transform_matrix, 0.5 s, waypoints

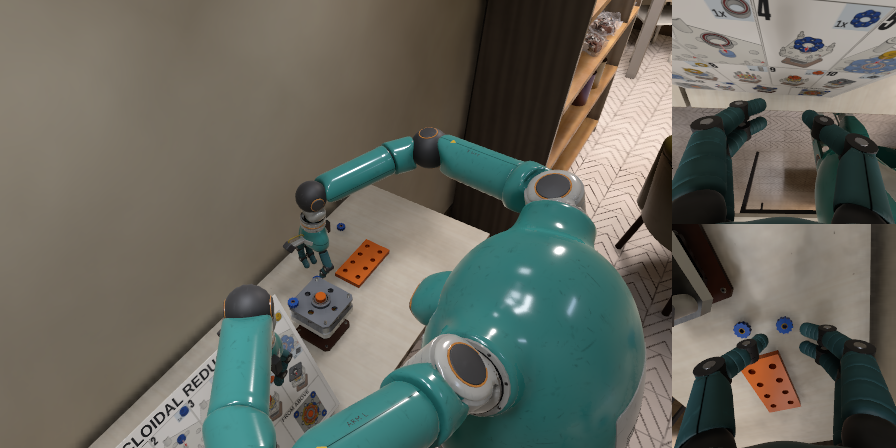R 510 -72 61, 0 0 -100, 96 -27 0, 34, tips 0 -26 145, 12 25 146, -12 25 147. L 313 322 218, -1 -1 -100, -1 -100 1, 39, tips 0 29 145, 12 -27 147, -12 -27 147. Base. Camera -83 642 1082, 43 -59 -69, -82 -58 -2
right matrix: 0.269 0.963 -0.001 0.510 0.963 -0.269 0.001 -0.072 0.001 -0.001 -1.000 0.061; gripper: 0.034; thumb: 0.000 -0.026 0.145; index: 0.012 0.025 0.146; middle: -0.012 0.025 0.147
left matrix: 1.000 -0.007 -0.008 0.313 -0.007 -1.000 -0.006 0.322 -0.008 0.006 -1.000 0.218; gripper: 0.039; thumb: 0.000 0.029 0.145; index: 0.012 -0.027 0.147; middle: -0.012 -0.027 0.147
base: 0.000 0.000 0.000

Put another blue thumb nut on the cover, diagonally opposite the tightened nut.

right matrix: 0.269 0.963 0.008 0.509 0.963 -0.269 0.002 -0.073 0.004 0.007 -1.000 0.016
left matrix: 1.000 -0.007 -0.008 0.313 -0.007 -1.000 -0.005 0.322 -0.008 0.006 -1.000 0.218; middle: -0.012 -0.026 0.146
